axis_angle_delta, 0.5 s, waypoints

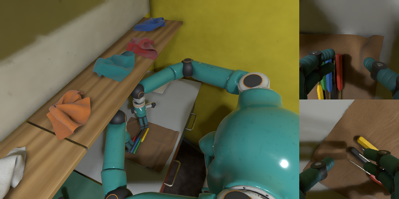R 515 -108 872, 0 1 -100, -69 73 1, 43, tips 0 -31 146, 12 29 147, -12 29 147. L 537 62 876, 10 0 -99, 99 0 10, 43, tips 0 30 146, 12 -29 147, -12 -30 147. Base. Camera 173 393 1659, 34 -61 -71, -91 -42 -7

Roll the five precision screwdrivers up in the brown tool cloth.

right position: 4.6 1.3 -1.1; rotation: 0.00 -0.01 1.00 32.9; gripper: 4.3; thumb: 0.0 0.0 0.0; index: 0.0 0.0 0.0; middle: 0.0 0.0 0.0
left position: 2.5 -2.1 -1.3; rotation: 0.06 1.00 0.00 3.9; thumb: 0.0 0.0 0.0; index: 0.0 0.0 0.0; middle: 0.0 0.0 0.0
base: 0.0 0.0 0.0
